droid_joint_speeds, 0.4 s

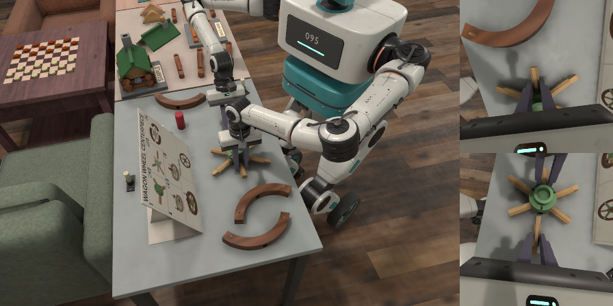R joints 87 62 -113 134 -115 52 15, 345 -150 25, 17 34 -93, 89 -45 0, 18. L joints 84 9 -102 91 -97 78 147, 416 -12 14, 1 1 -100, 90 -44 0, 19. Torso joints 222. Base. Camera 852 521 910, -38 -52 -77, -77 64 -5

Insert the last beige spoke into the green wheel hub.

[-0.02, -0.11, 0.04, -0.06, -0.01, 0.00, 0.06, 1.00, 0.01, -0.03, -0.02, 0.01, -0.03, 0.01, 0.06, 1.00, 0.000, 0.000, 0.000, 0.000]
